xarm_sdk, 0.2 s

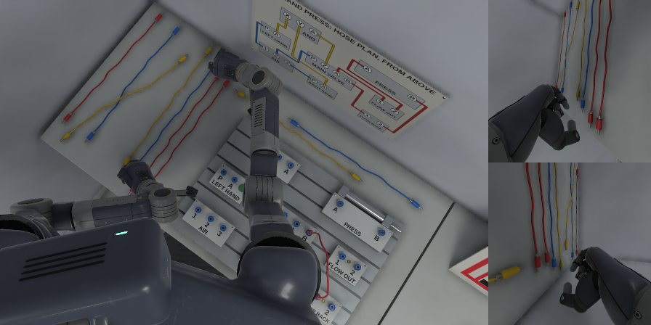R 666 -74 53, 67 -1 -74, 1 100 0, 13, tips 17 27 107, 17 67 108, 7 43 74, -10 40 66, -21 39 60. L 281 171 52, -18 50 -85, -94 -33 0, 13, tips 17 -27 106, 17 -67 108, 6 -43 74, -10 -40 66, -21 -39 60. Base. Camera 117 -153 1237, 20 1 -98, 6 -100 0
right.set_servo_cartesian([665.7, -73.8, 53.5, -179.9, 42.2, 179.5])
right.set_gripper_position(112)
right.move_thumb(16.9, 27.2, 106.7)
right.move_index(17.3, 66.6, 107.6)
right.move_middle(6.6, 43.2, 74.5)
right.move_ring(-10.0, 40.3, 66.2)
right.move_little(-21.2, 39.1, 59.9)
left.set_servo_cartesian([280.6, 171.3, 52.0, 180.0, 32.0, -70.6])
left.set_gripper_position(116)
left.move_thumb(17.4, -27.0, 106.4)
left.move_index(17.4, -66.7, 107.7)
left.move_middle(6.5, -43.5, 74.3)
left.move_ring(-9.9, -40.3, 66.1)
left.move_little(-21.5, -39.3, 59.6)
base.move(0.0, 0.0, 0.0)

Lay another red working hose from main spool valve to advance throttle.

right.set_servo_cartesian([644.6, -73.9, 40.7, -180.0, 42.1, 179.4])
right.set_gripper_position(113)
right.move_thumb(17.5, 26.7, 106.8)
right.move_index(17.0, 66.5, 107.5)
right.move_middle(6.6, 43.2, 74.6)
right.move_ring(-10.2, 40.2, 65.3)
right.move_little(-21.7, 38.9, 59.3)
left.set_servo_cartesian([270.0, 162.7, 39.6, 179.8, 32.0, -70.7])
left.set_gripper_position(118)
left.move_thumb(17.4, -26.5, 106.6)
left.move_index(17.4, -66.5, 107.6)
left.move_middle(5.7, -43.1, 74.1)
left.move_ring(-10.0, -40.1, 65.3)
left.move_little(-21.5, -39.0, 59.6)
base.move(0.1, 0.0, 0.0)
